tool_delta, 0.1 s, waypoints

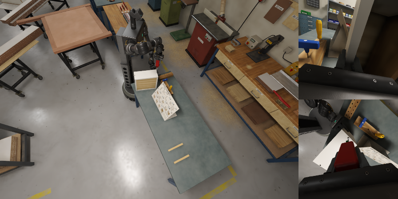R 145 1109 1111, 0 100 0, 93 0 -37, 42. L 141 1437 1132, 17 0 -99, -99 0 -17, 16. Base. Camera 1575, 3 88 48, 100 -4 0

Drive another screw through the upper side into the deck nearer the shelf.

R500500505501501502490 L500500499499500500484 B500500500
